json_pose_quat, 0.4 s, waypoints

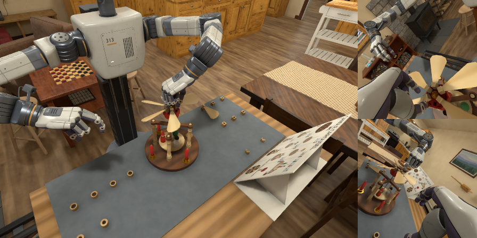R 517 -306 291, 19 36 -91, 43 81 41, 70, tips 15 4 124, 24 89 125, 7 89 126, -10 40 66, -21 39 60. L 559 -16 292, 3 -3 -100, 43 90 -2, 12, tips 16 -28 124, 16 -65 126, 7 -45 65, -10 -42 58, -22 -41 52. Base. Camera 1019 -355 746, -57 46 -68, 61 79 2
{"right": {"position": [0.517, -0.306, 0.291], "rotation": [0.052, 0.236, 0.949, 0.201], "gripper": 0.070, "thumb": [0.015, 0.004, 0.124], "index": [0.024, 0.089, 0.125], "middle": [0.007, 0.089, 0.126], "ring": [-0.010, 0.040, 0.066], "little": [-0.021, 0.039, 0.060]}, "left": {"position": [0.559, -0.016, 0.292], "rotation": [0.017, 0.220, 0.975, -0.013], "gripper": 0.012, "thumb": [0.016, -0.028, 0.124], "index": [0.016, -0.065, 0.126], "middle": [0.007, -0.045, 0.065], "ring": [-0.010, -0.042, 0.058], "little": [-0.022, -0.041, 0.052]}, "base": [0.000, 0.000, 0.000]}

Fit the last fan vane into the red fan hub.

{"right": {"position": [0.517, -0.305, 0.292], "index": [0.024, 0.090, 0.125]}, "left": {"position": [0.504, 0.122, 0.313], "rotation": [-0.033, 0.139, 0.990, -0.017], "gripper": 0.013, "thumb": [0.016, -0.027, 0.124], "index": [0.015, -0.067, 0.126], "middle": [0.007, -0.044, 0.073], "ring": [-0.010, -0.040, 0.066], "little": [-0.021, -0.039, 0.059]}}
